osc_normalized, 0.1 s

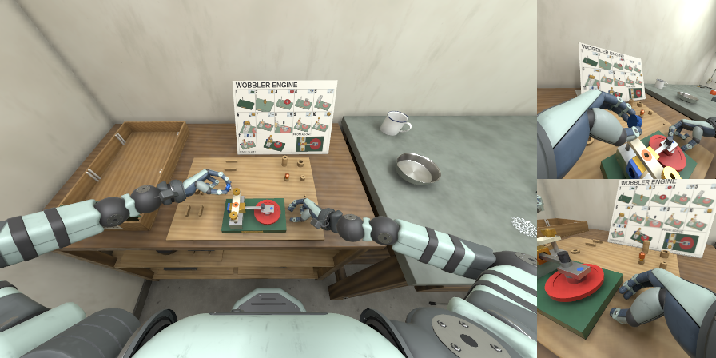R 407 -82 28, 0 72 -70, 100 1 0, 26, tips 12 20 105, 20 58 105, 5 58 105, -8 34 56. L 436 130 150, -12 -90 -42, -97 19 -14, 17, tips 13 -24 104, 20 -54 106, 5 -54 105, -8 -36 47. Base. Head 0 53. Camera 128 0 596, 60 0 -80, 0 -100 0

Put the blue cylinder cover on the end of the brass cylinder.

[-0.001, 0.003, 0.000, 0.000, 0.000, 0.000, 0.36, 0.000, 0.000, 0.000, 0.000, 0.000, 0.000, 0.000, 0.000, 0.000, 0.000, 0.000, 0.000, -0.043, 0.057, -0.052, -0.082, 0.049, 0.048, 0.94, 0.000, 0.000, 0.000, 0.000, 0.000, 0.000, 0.000, 0.000, 0.000, 0.000, 0.000, 0.000, 0.000, 0.000, 0.000, 0.000, 0.000]
